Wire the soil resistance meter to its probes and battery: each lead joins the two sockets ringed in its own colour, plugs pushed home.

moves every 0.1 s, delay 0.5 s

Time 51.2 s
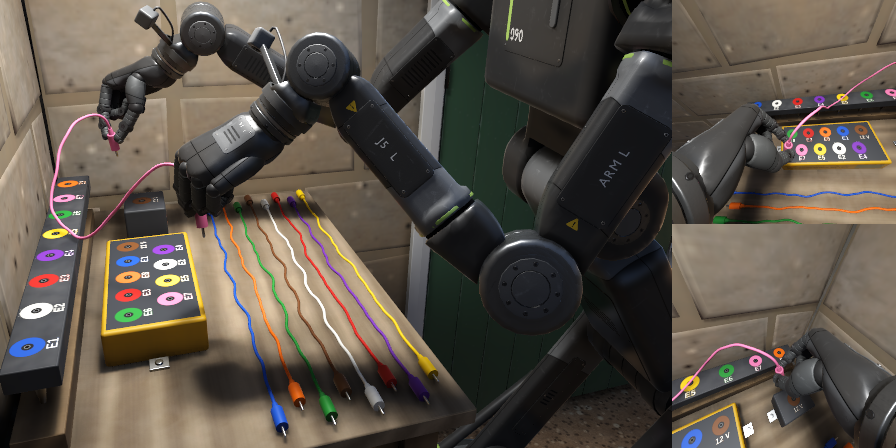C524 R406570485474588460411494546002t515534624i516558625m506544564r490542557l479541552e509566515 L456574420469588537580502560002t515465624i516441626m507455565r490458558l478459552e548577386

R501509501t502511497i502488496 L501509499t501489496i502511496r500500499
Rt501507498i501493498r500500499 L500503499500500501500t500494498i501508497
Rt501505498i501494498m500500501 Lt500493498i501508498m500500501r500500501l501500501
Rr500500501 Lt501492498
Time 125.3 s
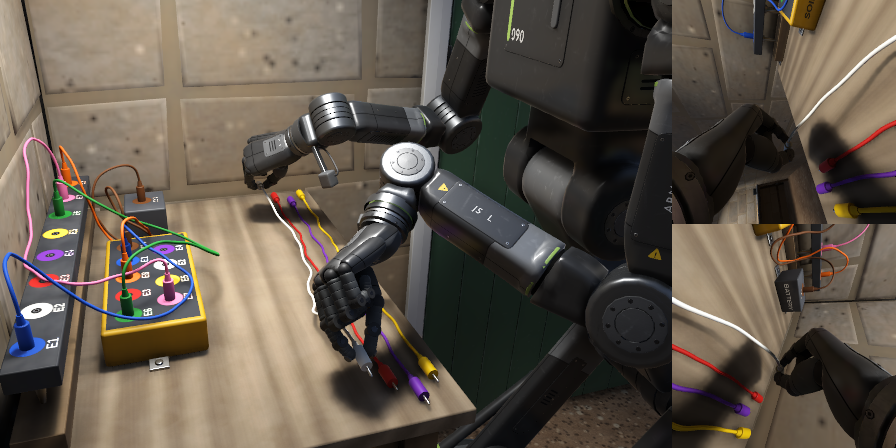C524 R462601522480576561404498472001t515536624i516559626m506544564r490541557l479541552e556578547 L505601393520576439591509540001t515465624i516441625m507456564r490459557l478459552e579587387

R486473461475502494500i501493498 L470465468516491522500t502486495i502514495e488496495
R487476454475502494500m500499502l501499501 L468466470516489521500e481495497
R489479448476502495500 L462468480516487519500e471491494
R491483442476501495500e480498466 L452475496518486516500e459485494
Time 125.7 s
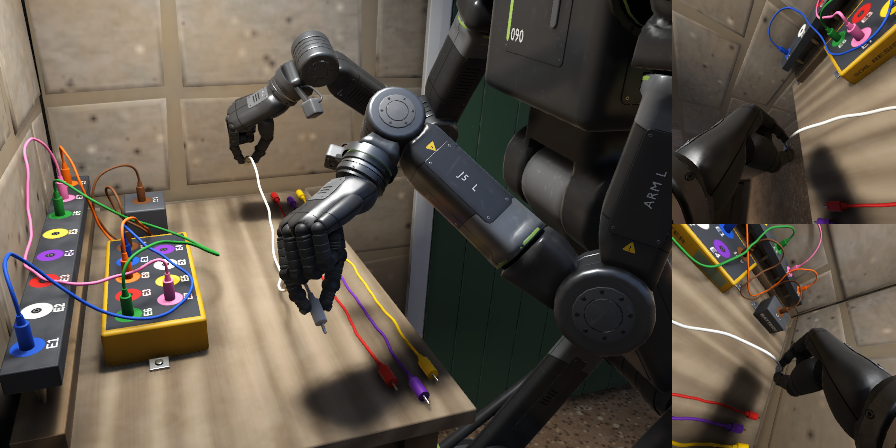C524 R457585512488594533403496476001t515535624i516559626m506545563r490542556l478542551e544578542 L492588394504593463584517551002t515464624i516440625m507455563r490457556l478459551e571586391

R492486440477501495500e483495474 L444482510520486514500e452480495
R490489440478502495500e483493486 L439490520521487511500e451476494
R488493440478502495500r500499501e484493490 L436495524521488510500e452472489
R484502443478502496500t501509498i502490497e489494493 L435499520519490510500e455469484
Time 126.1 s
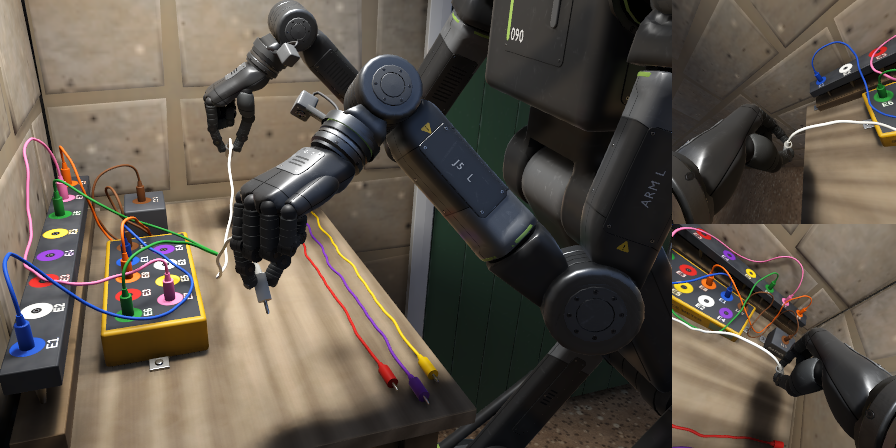C524 R452575495497600501402497479002t515535624i516560626m507545564r490543557l478541552e531578529 L478575385480597483571526565001t515464624i516441625m507455563r490457556l478459551e565585390

R481514445479501496500t501510497i502489496m500501499r500500499e492496497 L434503514518490510500e460467482
R478528452481501496500t501512497i502487496l500501499e497498499 L433506504516491511500e464465480
R478539462484502497500t501513495i502486495m500501498e499499503 L436508497514492511500e469469490
R482543476488502498500t501515495i502485495r500501499e504502502 L449515493510494510500e481481499
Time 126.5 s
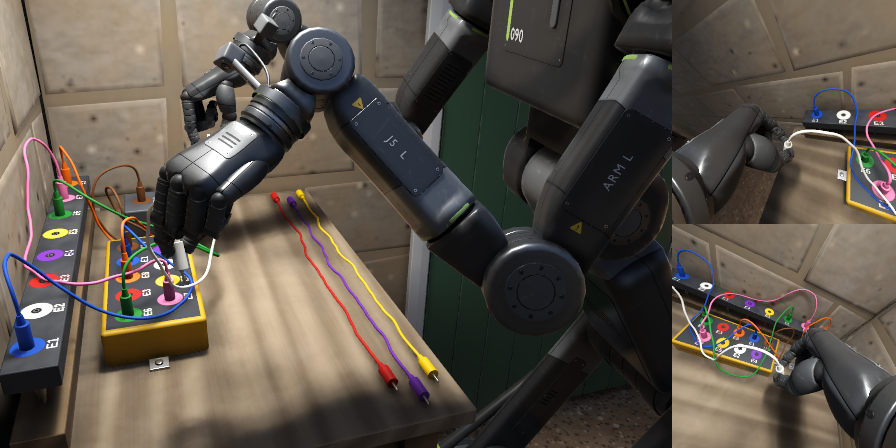C524 R449570471503596472402498482001t515535624i516560626m507544565r490543557l479541552e524576518 L456569389465594503554518582001t515464624i516441625m507455563r490457556l478459551e548578388

R487541488492501499500t502515495 L465522494507496508500
R493533496 L483525496
R497524499 L494522498
R500513500 L500514500
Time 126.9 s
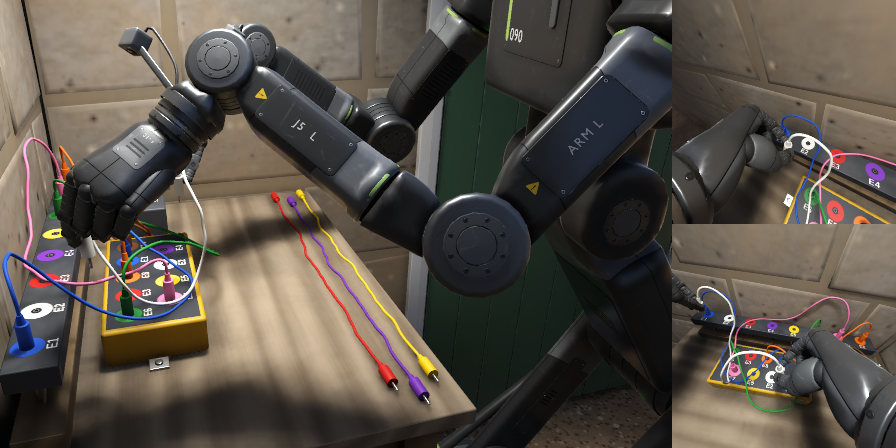C524 R441577451508585449401500484001t515535625i516559626m507545564r490542557l479541552e520574516 L430571394452586518541504591001t515464624i516441625m507455563r490457556l478459551e532565382

Rt501510497i502489496
Rt501507498i501492498
Rm500499501
Rr500499501l500499501
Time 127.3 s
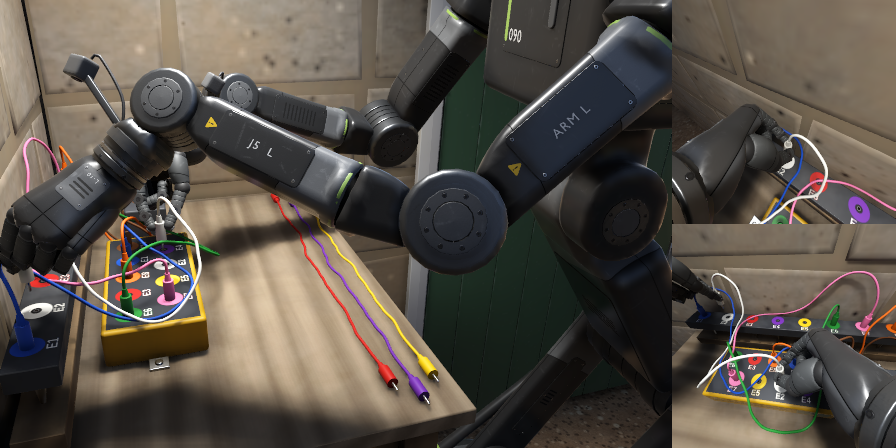C524 R436591445509580441401500485001t515536624i516559626m507545563r490543556l478542551e521575516 L417578392444580522536500593001t515464624i516441625m507455563r490457556l478459551e527560383

Rm500499502
L502499499
R502499501 L503498500
hold
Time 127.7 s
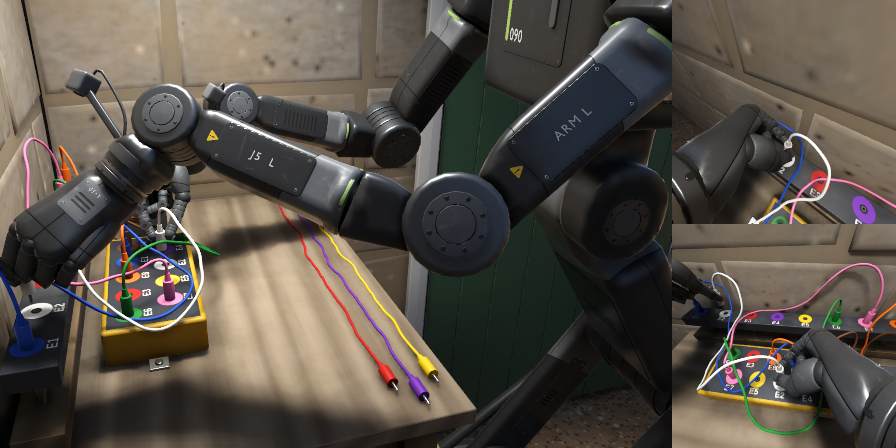C524 R436593445509580441401500485002t515535624i516559626m507545563r490543556l478542551e522576516 L417581392444580522537500593001t515464624i516441625m507455563r490457556l478459551e527561383

hold
R501498500
hold
hold
R501501500499500500500 L501501500
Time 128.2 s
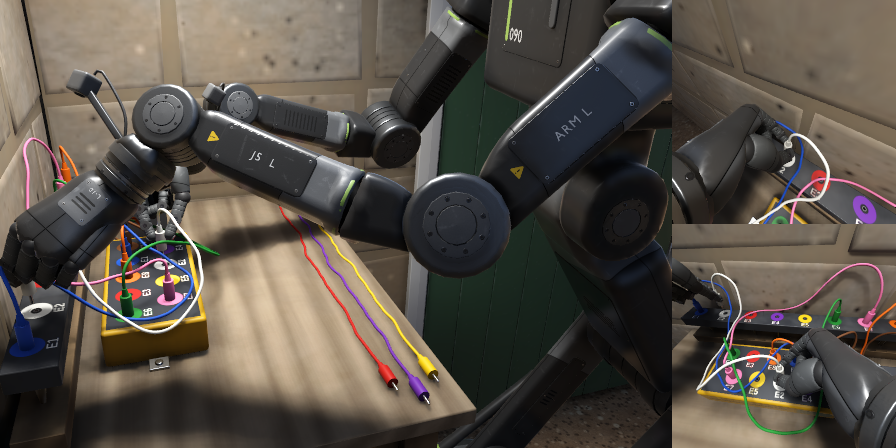C524 R436593445509580441401500485001t515535624i515560626m507544565r490542557l478541552e522576516 L417581392444580522537500593001t515464624i516441625m507455563r490457556l478459551e528561383

R502503500 L501502501
R502504500498500500500 L501504501501500501500
R502504500 L501504502
R501504500 L501504501
R501504500 L501503500
R501503500 L501504500
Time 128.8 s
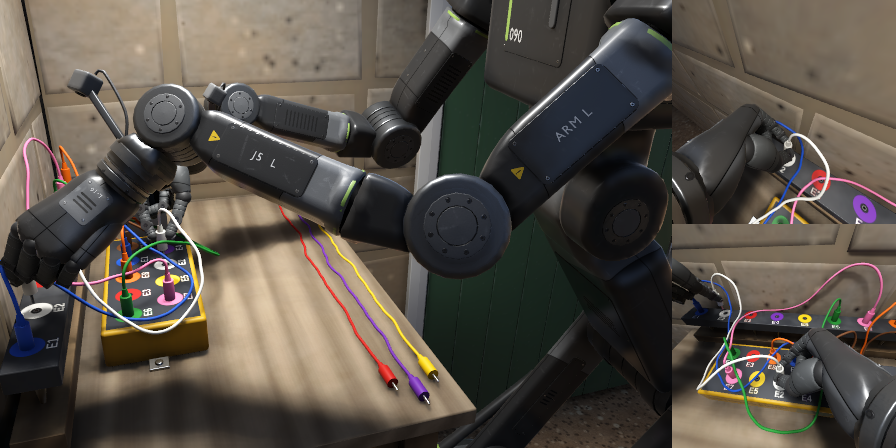C524 R437593446509580440401500485001t515535624i515560626m507544565r490542557l478541552e522576516 L417581392444580522537500593001t515464624i516441625m507455563r490457556l478459551e528561383

R501503500 L501504500
R501504500 L502504500
R501504500 L501503500
L501503500
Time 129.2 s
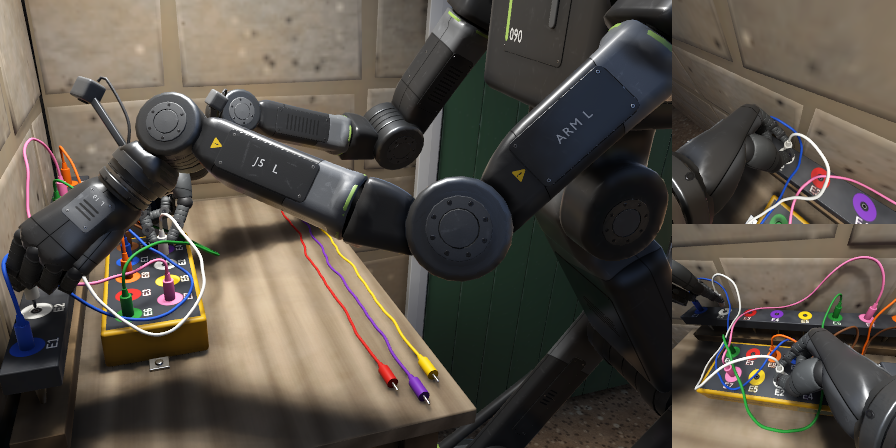C524 R437595446509579439401500485001t515535624i515560626m507544565r490542557l478541552e523577517 L417583393443579523537500593001t515464624i516441625m507455563r490457556l478459551e528562384

hold
R501501500t500508498i502490497
Rt500510497i502489496m500501499
Rt500511496i502487495r500501499l500501499
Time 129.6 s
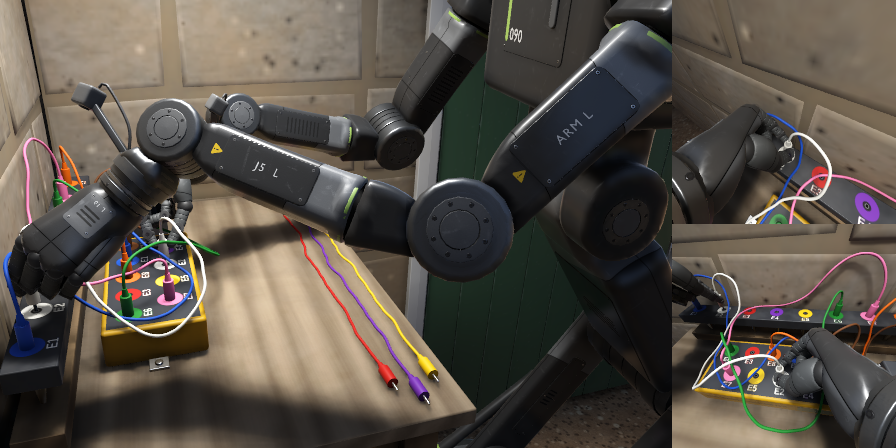C524 R437597446509579439401500485001t515535624i515560626m507544565r490542557l478541552e524577516 L417584393443579523537500593001t515464624i516441625m507455563r490457556l478459551e529563384

R501501500t501521492i503479491l501500500 L502502500t502477491i504523490
R501503500499500500500t503532485i506469484r499500500 L502504500500500501500t504466483i507534482
R501505501t505538480i508464479 L503506499t504464481i507536480
R502507501499500500500m500500499r500500499l500501500 L502507499500500501500
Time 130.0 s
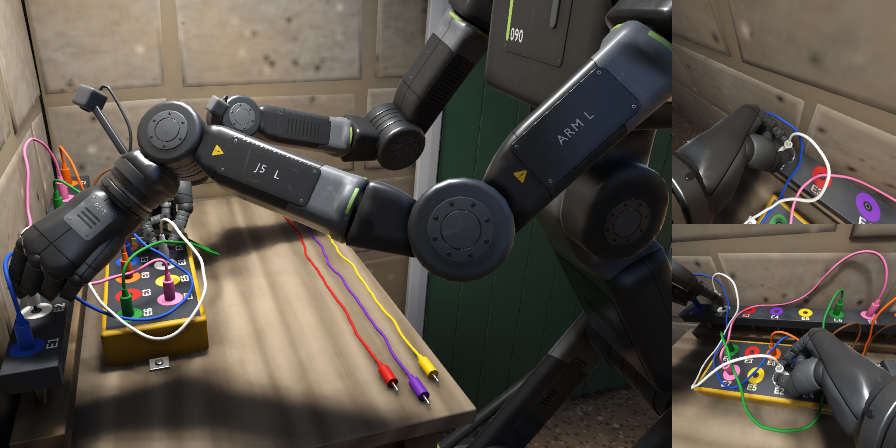C524 R437597446509579439401499485001t515535624i516559626m507544565r490542557l478541552e524577516 L417585393443579523537500593001t515464624i516441625m507455563r490457556l478459551e529563384

R501506501l500501499 L501508499t505465481
R502508501i508463479r500501499 L501509499
R501510501 L502511499
R502511500 L502513499
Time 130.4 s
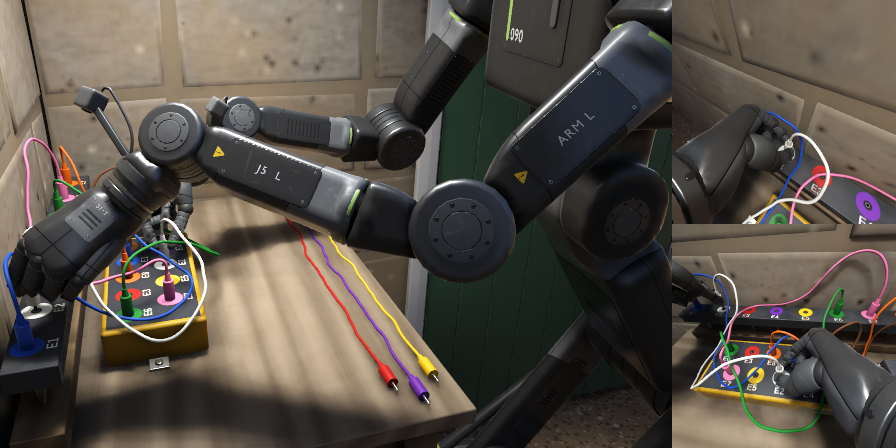C524 R437598446509578438401499485001t515536624i516558625m507545564r490543557l479541552e524577516 L417585393443579523537500593000t515463624i518441625m507455563r490457556l478459551e529563384

R501512500 L502514499
R501512500 L501516500
R502513501 L501514500
hold
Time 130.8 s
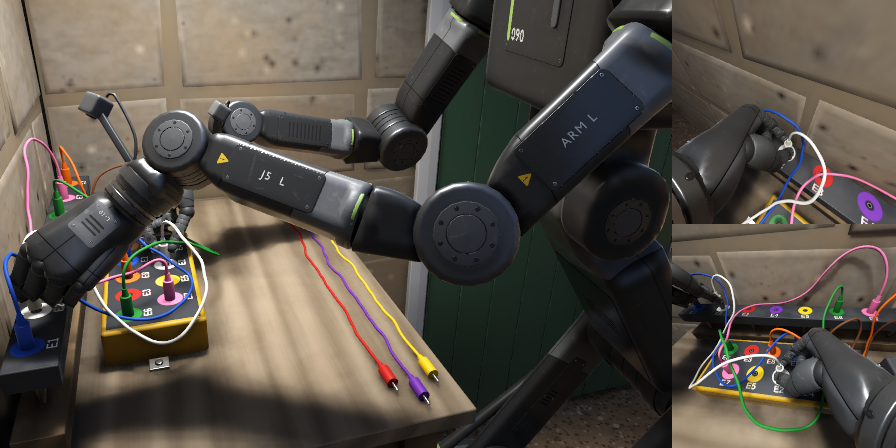C524 R437599446508578437401498485000t515537624i516558626m507545563r490543556l478542551e525577517 L417586393441578523537501593000t515462623i516441625m507455563r490457556l478459551e530564384

hold
R501505500t502528487i505470485 L501505499t503474488i505528486
R501498499t501510497i502489497 L501499500t501491497i502510497
R501497499t500499500i500501500 L500498500t500501500i500499500
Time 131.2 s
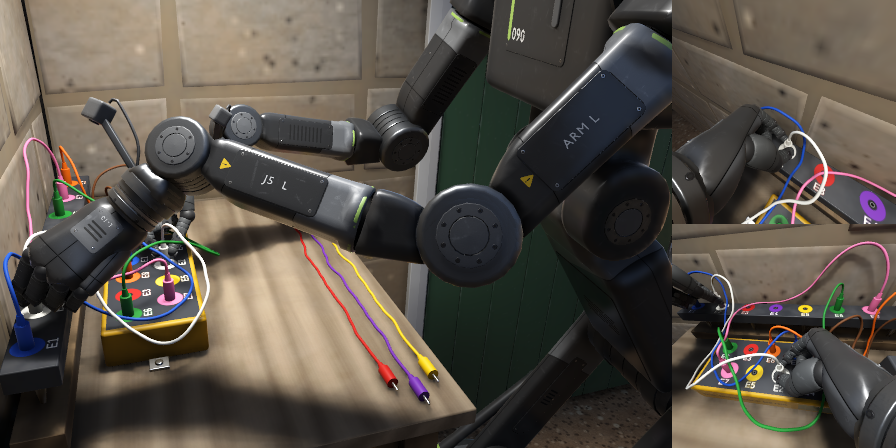C524 R437600446508577437401498485000t516537624i516559626m507545563r490543556l478542551e525577517 L418588393441577523537501593000t516462623i516441625m507455563r490457556l478459551e530564384

Rt500499500i499501500 L501498500t500501500
Rt500499499i499502499 Lt500501500i499498500
R501494501t500499499i499502499 L502495499t500501500i499498500
R499473509t500495500i499505500m500500502r500499501l500499501 L507476497t500506500i499495500m500500502r500501501l500501501e500497491
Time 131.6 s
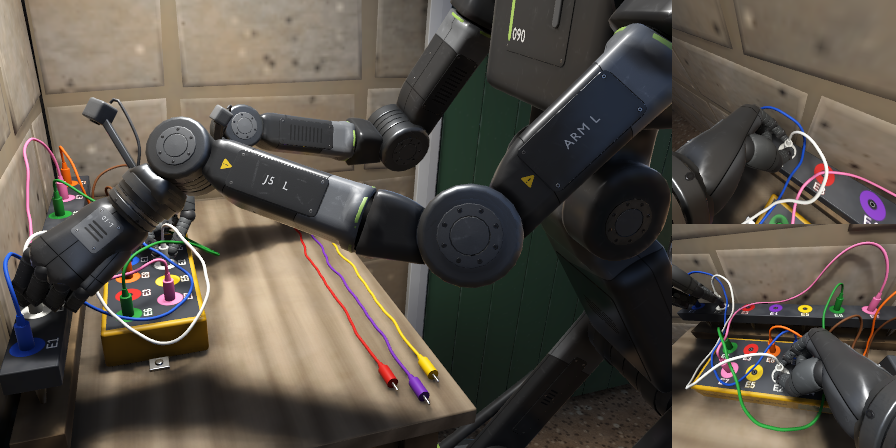C524 R437600446508577437401498485000t516537624i517559626m507545563r490543556l478542551e525577517 L418588393441578523537501593000t516463623i516441625m507455563r490457556l478459551e530564384

R498450522500501501500t499494501i499505500m500501504r500500503l500500503 L515457493t500506500m500501505r500502504l500501504e501495481
R497445542501501504500i499503500m500499506r500498506l501498505 L530453491499500500500i500498499m500501504r500501504l500501503e508499474
R499459558503500507500m500497506r500499504l500499503 L544465492498502498500m500501507r501502504l501501506e517506474
R501474565504501514500i500499500m500498505r500497504l501498505 L554482501494504494500i500501500r500501505e522511479
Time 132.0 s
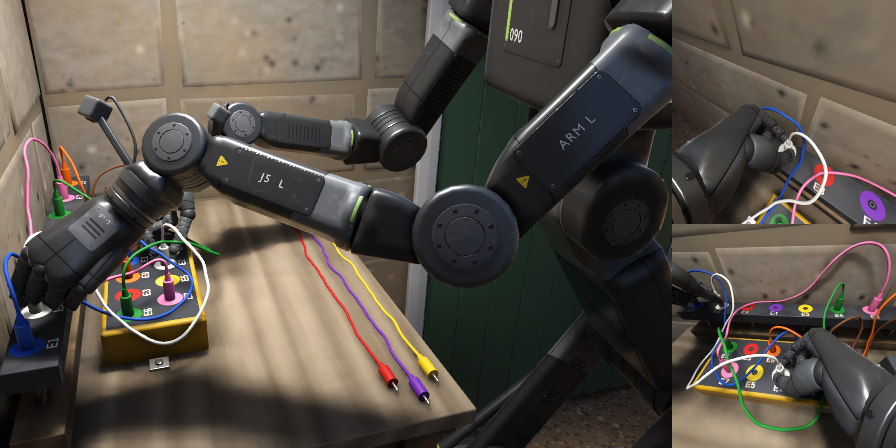C524 R437600446509578438401499485004t516534624i516562626m507545563r490543556l478542551e525577517 L418587393442579523537500593004t516465624i516438626m507455563r490457556l478459551e530564384

R502479563505502522500m499500505r500498504 L557493510489507490500m500500505r500501505l501501504e520510485
R503484554505504528500l501499503 L555501521485510487500r500499503e514508492
R504487546506504529500m500500502r500500502l500500502 L550503527483511486500m500500502r500500502e507504496
R509493537509505528500m500500501r500501501 L546504529481512486500r500500501
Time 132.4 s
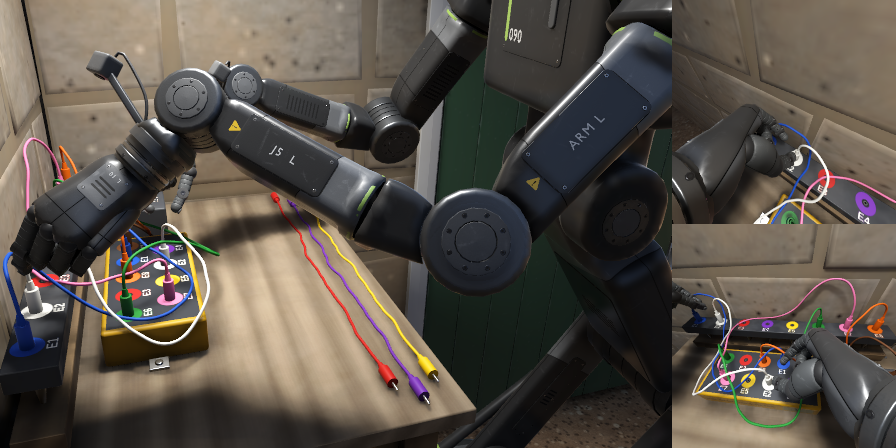C524 R436585456506579439401497486011t515529624i515567626m507545568r490542560l478541555e523575522 L425574390442579522537501593011t515471624i516434625m507456567r490459560l478460555e531563379

R515496530514506526500m500500501r500501501 L543504527480512487500
R522501521520506520500 L540504519479512489500
R527504515525506515500 L538504510478511491500
R530507510528505509500 L535505497478510491500
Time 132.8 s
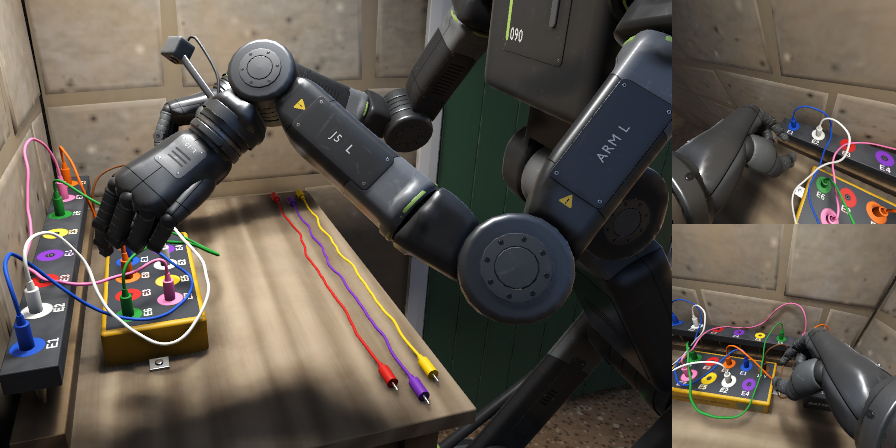C524 R435577479481581444405470488011t515528624i515566626m506544573r490539565l479539559e532575538 L445572395454588515546509588011t515471624i516435626m507457573r490460565l479461559e539567372

R531509506529505505500 L532505488478508489500
R530510504530505501500 L530506483480506487500e516512502
R529510504530506498500 L529507484481505485500e528528523
R528509507530506496500 L531510489483505482500e537537540
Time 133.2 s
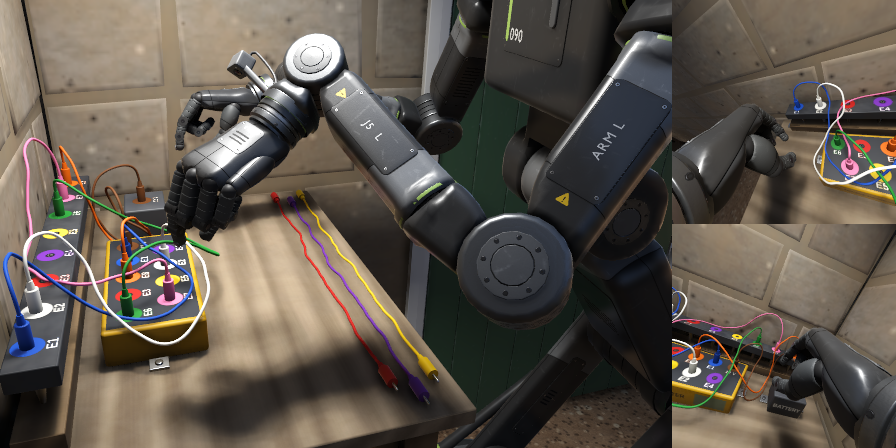C524 R440576491453580462418445485011t515528624i515566626m506543574r490540566l478539560e547578544 L461574403469595497561522576011t515471624i516435626m507457574r490460566l479461559e540568372

R527508510529506494500 L533512494483505481500e535532543
R524507517529506491500 L534517500484505480500e534526540
R520507524528508489500e493501496 L535522504484505479500e533520534
R513510537525509487500 L534527506485505479500e532515527
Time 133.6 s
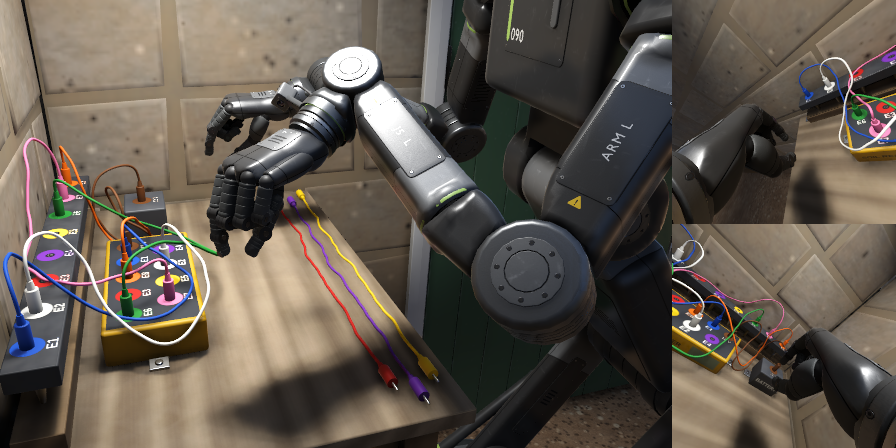C524 R451580495447584497420448470011t515528624i515566626m506543574r490540566l478539560e558581541 L474576398481594473572532562011t515471624i516435626m507457574r490460566l479461559e543568368

R508517548523511486500 L535532508485506479500e532512520
R505529557520510488500 L537538509485507480500e537511516
R504538556517509492500 L537541509485508481500e544510519
R506541547515505497500 L534539507487507484500e547508521
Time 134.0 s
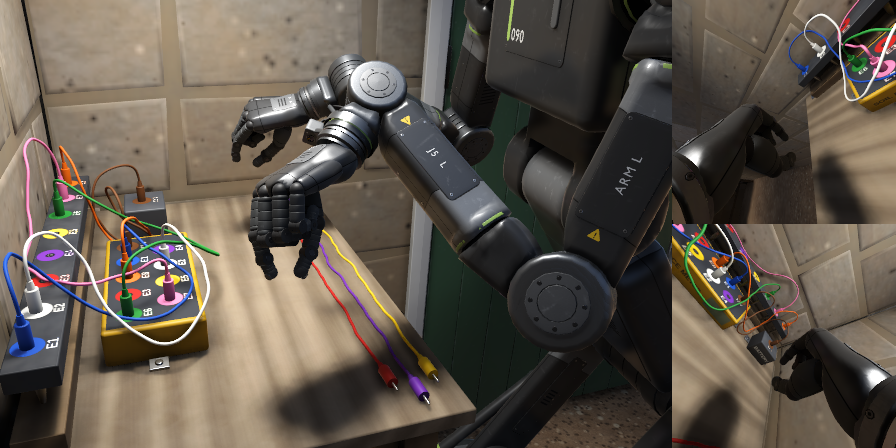C524 R461583501455583533414469460011t515528624i515566626m506543574r490540566l478539560e560582539 L487581396501589454583525551011t515471624i516435626m507457574r490460566l479461559e556581383

R507538536515502501500 L529535506489506488500e540505516
R508530523512500502500 L521526503492504492500
R506523514510499502500 L515520502494503494500
R503512507 L507511499497502497500
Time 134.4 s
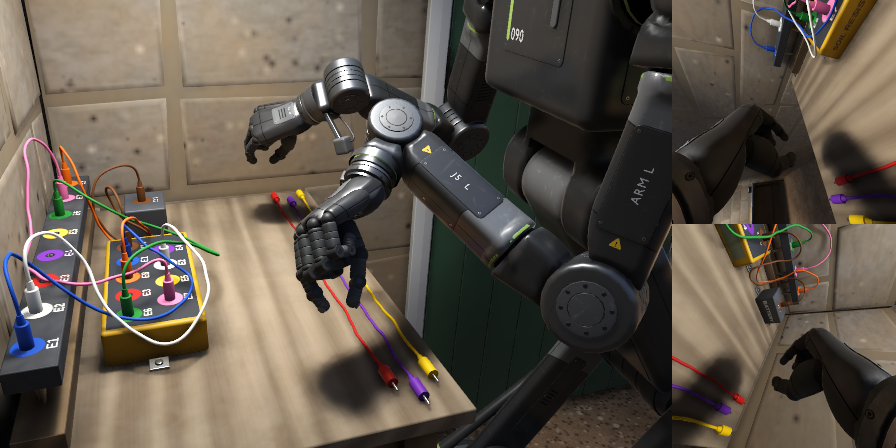C524 R465591521474575561406494467011t515528624i515566626m506543574r490540566l478539560e559581542 L501593398519575437591511540011t515471624i516435626m507457574r490460566l479461559e568586391

R501505502 L502504499
hold
hold
hold
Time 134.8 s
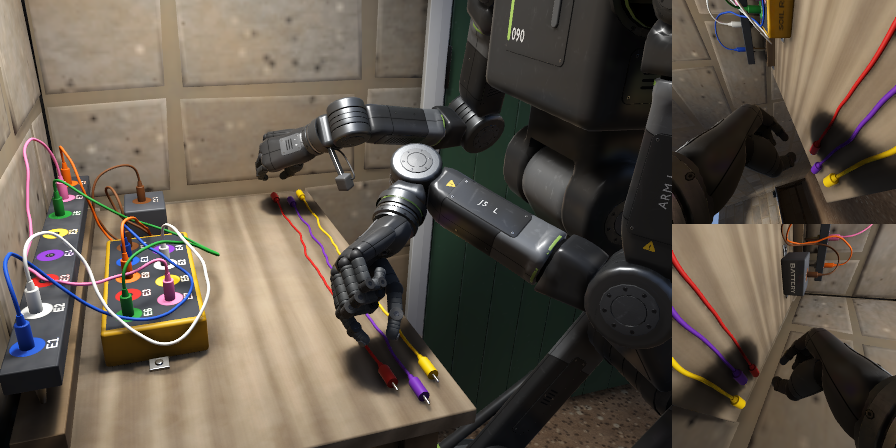C524 R468604535476563574405499469011t515528624i515566626m506543574r490540566l478539560e567578548 L512604400524562426595502532011t515471624i516435626m507457574r490460566l479461559e583588397

hold
R499500498
R498500498 L498501498
R497500497 L497501498
hold
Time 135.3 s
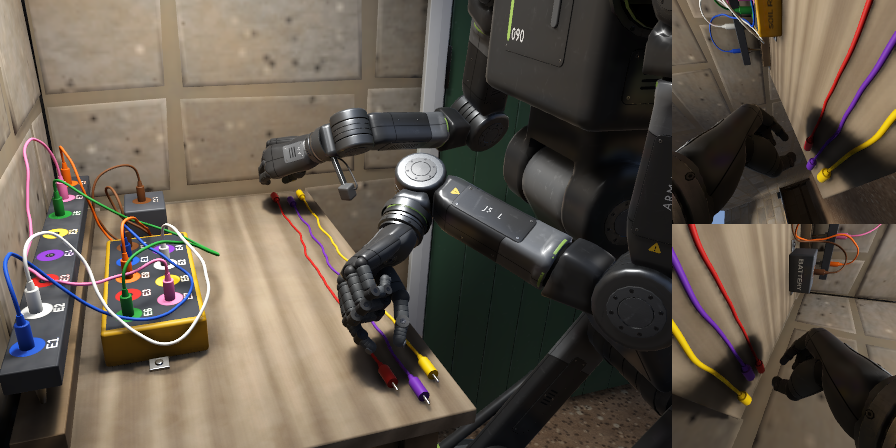C524 R469606536475561575405500468011t515528624i515566626m506543574r490540566l478539560e569577549 L513606400524560424595501531011t515471624i516435626m507457574r490460566l479461559e585588396

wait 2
R499506499 L500506499500499500500
R499513499 L500513498
R498518499 L501518498500498499500
R498517499 L501517498
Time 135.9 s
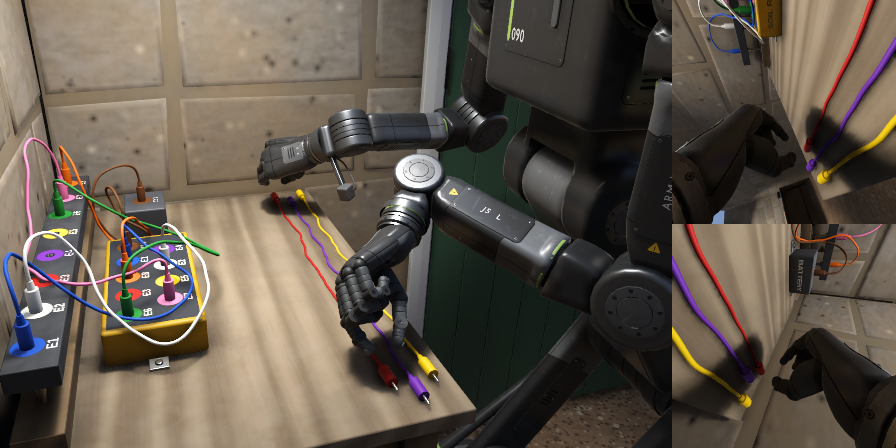C524 R468606535475561575405500468011t515528624i515566626m506543574r490540566l478539560e569577548 L513606400524560424595501531011t515471624i516435626m507457574r490460566l479461559e585588396

R498515499 L500515499
R498512499 L499513499
R498509498 L498510499
R498506498 L498506498
R498503498 L498503498
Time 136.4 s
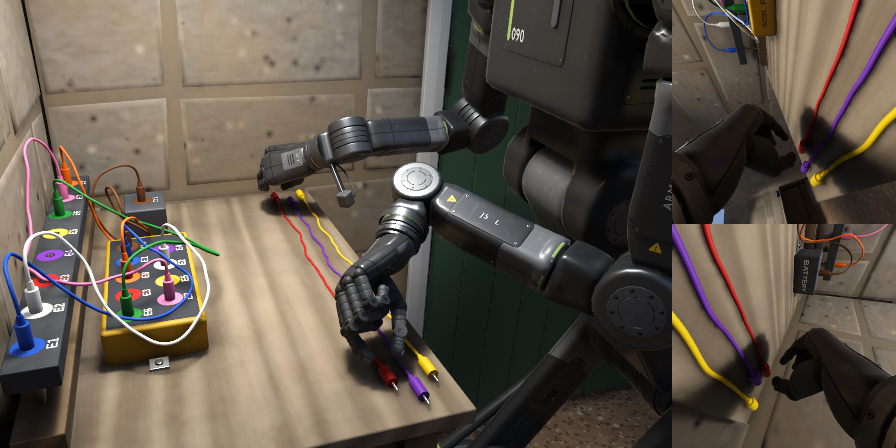C524 R468610535475561575405500468011t515528624i515566626m506543574r490540566l478539560e569578547 L513610400525560424595501532011t515471624i516435626m507457574r490460566l479461559e585588397

hold
Lt500500501
hold
Rt501500500 Li499499500
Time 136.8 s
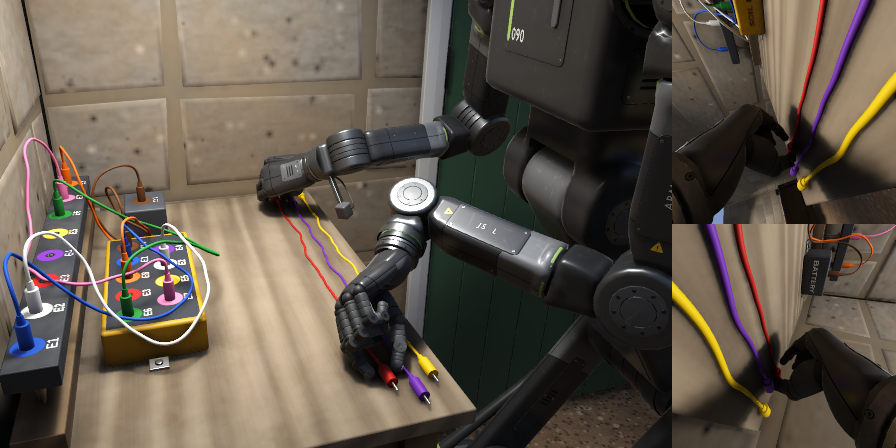C524 R467615535475561575405500468011t515528624i515566626m506543574r490540566l478539560e569579546 L513615400526560425594500533011t515471624i516435626m507457574r490460566l479461559e586588397

Rt501501500i500498500 Lt500499500i499500500
Rt501505500i501494500 Lt500494500i500505500
hold
Rt501505500i501493500 Lt501494500i501506500
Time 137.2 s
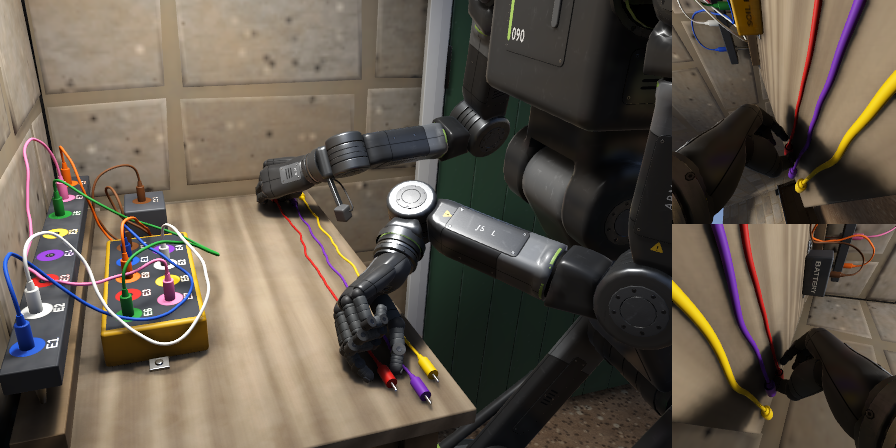C524 R467616535475561575405500468011t514528624i515566626m506543574r490540566l478539560e569579546 L513616400526560425594500533011t515472624i515435625m507457574r490460566l479461559e586588397

R500501500t500505500i501492500 Lt501494500i501507500
Rt500505500i501492499 Lt501495500i501507500
R500501500t500501500 Lt501498499i501504499
Rt501507497i502489496m500500499r500500499l501500499 Lt501492497i502510496m500500499r500500499l500500499
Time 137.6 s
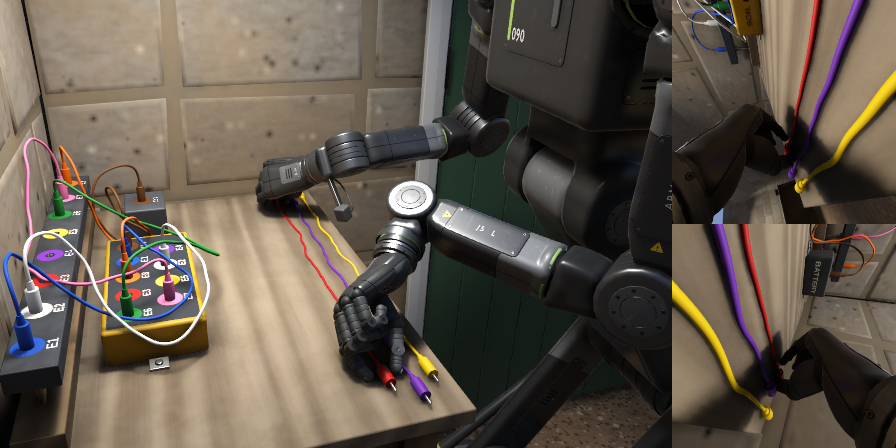C524 R467616535475561575405500468009t514529624i515565626m506543574r490540566l478539560e569579545 L513616400526560425594500533010t514471625i515435626m507457574r490460566l479461559e586588397

Rt502513495i503484494m500500497r500500497l501500497 Lt502485494i503516493m500500497r500500497l501500498
Rt502519493i503480492 Lt502482493i503519492l501500497
Rt502518494m500500497r500500497 Li503518493m500500497r500500497
Rm500500497r500500497l501500498 Lm500500497r500500497l501500497
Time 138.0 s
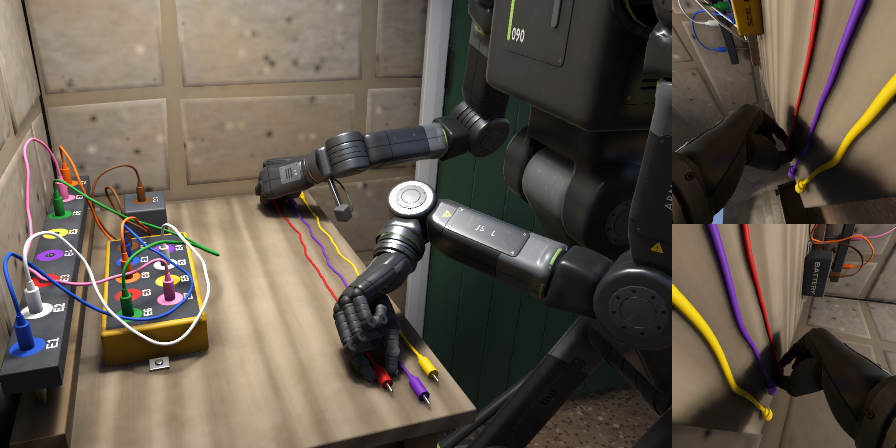C524 R467616535474561575405499468002t515534625i515560627m506543574r490540566l478539560e569579546 L513616400526560425594500533002t515465625i515439627m507457574r490460566l479461559e586588397

Rt502517494m500500497l501501498 Lm500500497
Rm500500497r500500497l501500498 Lm500500497r500500497l500500498
Rm500500497r500500497l500500498 Lm500500497r500499497l500500498
hold
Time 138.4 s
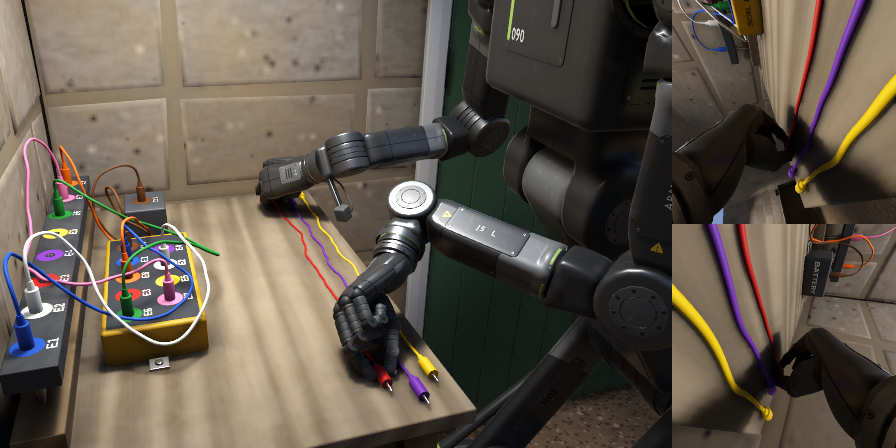C524 R467616535474561575405499468001t515535624i516558626m506544572r490540563l479539557e569579546 L513616399526560425594500533000t515464624i516441626m507457572r490460563l479461557e586588397

R500495499498501499500t502516495m500500497r500501497l500500498 L499495500502499501500m500500497r500499498l500499498
R499472495490500495500t502515495i503482493m500500497l500501498 L496474502509496506500t501485495i503517494m500500497r500499498
R497447487481499492500e481491517 L491451505516493512500t501487496i502514495
R496435473476500489500t502514496i503485495m500501497r499501499l500501499 L484443506521494516500t500492498i501509497m500499498r499499499l500499499
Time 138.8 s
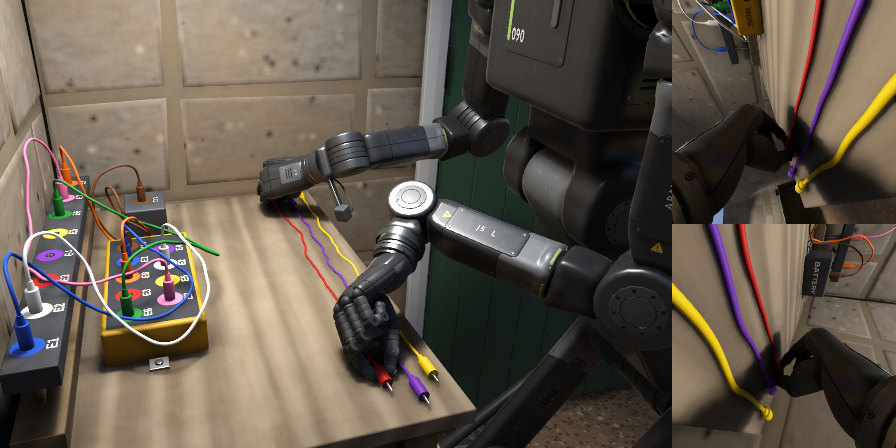C524 R467616535474561575405499468001t515535624i516558626m506544568r490540560l479540555e569579546 L513616399526560425594500533000t515464624i516441626m507456568r490460560l479461554e586588397

R496442459475502489500t502515495i503484494r499501499l500501499 L478450503522497517500t500493498i501508498r499498499e486500506
R494452445477506490500 L471459498522501517500t501491497i502510497l500499499e485500500
R490460437479507491500r500502499l500501499 L465464492521504517500t502489497i502511497
R483465435480504493500 L461464484520505518500t502487496i502512496l500499500
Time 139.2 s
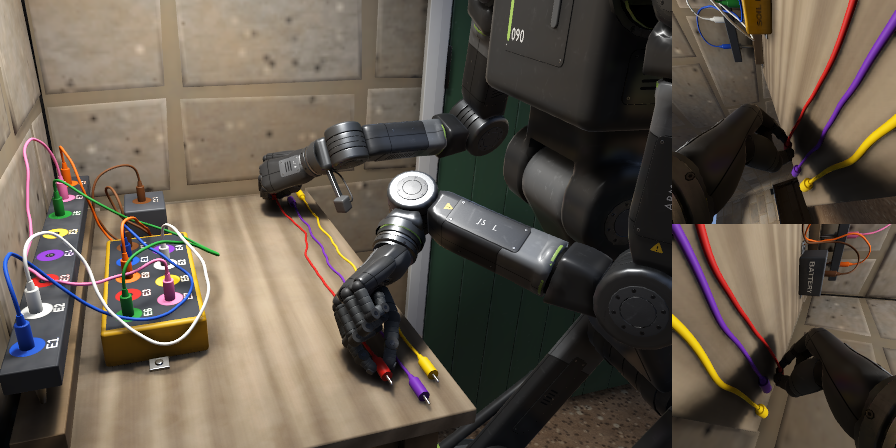C524 R467611534477567571405500469001t515535624i516558626m506544565r490541557l479540552e569579546 L512611400525566429593502536000t515464624i516441626m507456564r490459557l479460552e586588397

R476467437478500494500t501510497i501489496 L458462478520504520500t502486496i502514495
R471468441476495495500t501506498i501492497 L454460477519500521500t501485495i502515494e470494477
R469468441475492495500t501507498m500500501r500500501l501500501e452487466 L450460482520495520500e456489464
R469468440474489494500i501492498m500499502l501499501e454481480 L444464492520491517500e444482461
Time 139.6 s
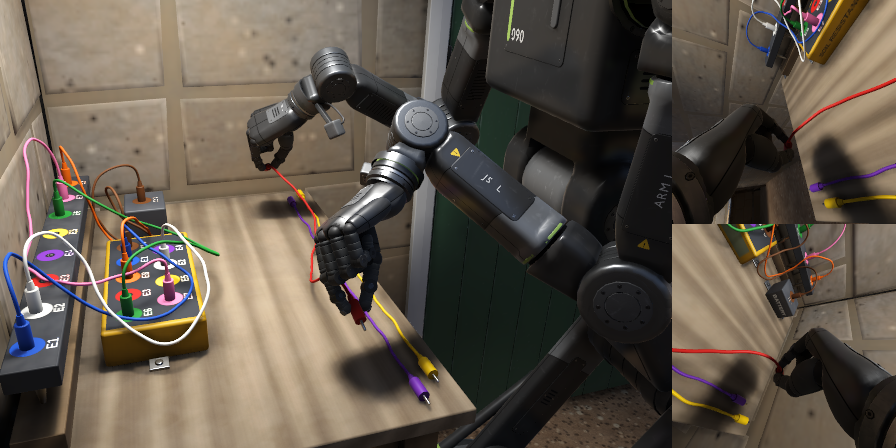C524 R466591518489588547404503472001t515535624i516558626m506545563r490542556l478541551e554579544 L503593402510587452591511540002t515465624i516441626m507455563r490457556l478459551e581588400

R472471439474488493500t501509498r500499502e457478489 L441471503522488513500e440477471
R478476437473489492500t501510497i501490497r500500501e464478490 L438480515522486510500e440473482
R484483434473491490500t502511497i502488496m500501499r500500499e471481489 L437486522523485508500e442470489
R491491431475495489500t501512496i502487495l500501499e478484489 L437494526522485507500e448468494
